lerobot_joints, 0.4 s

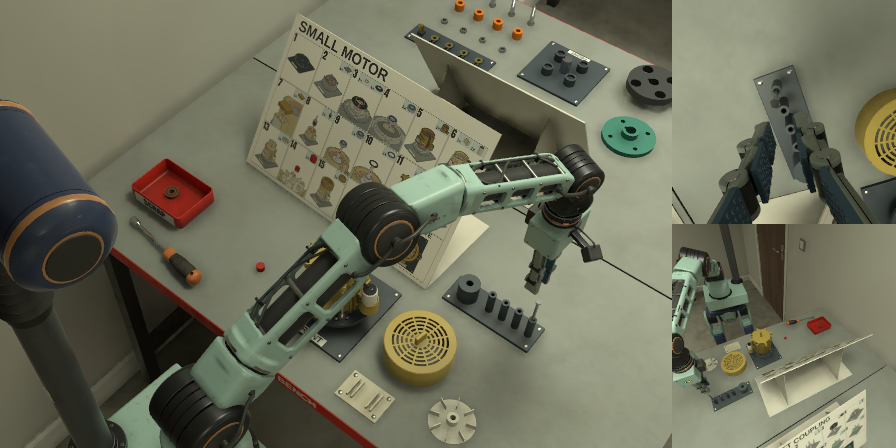R joints 6 54 -19 54 15 75 69, 660 -164 194, -1 0 -100, -100 0 1, 20. Torso joints 428. Base. Camera -235 -498 1458, 45 42 -78, 69 -72 1
{"j1.pos": 6.2, "j2.pos": 54.0, "j3.pos": -18.6, "j4.pos": 53.9, "j5.pos": 15.3, "j6.pos": 74.6, "j7.pos": 68.6, "grip.pos": 15, "t1.pos": 427.7, "forward.pos": 0.0, "left.pos": 0.0, "turn_left.pos": 0.0}

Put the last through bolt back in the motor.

{"j1.pos": 7.8, "j2.pos": 57.7, "j3.pos": -17.4, "j4.pos": 53.0, "j5.pos": 15.4, "j6.pos": 71.1, "j7.pos": 64.2, "grip.pos": 15, "t1.pos": 427.7, "forward.pos": 0.0, "left.pos": 0.0, "turn_left.pos": 0.0}
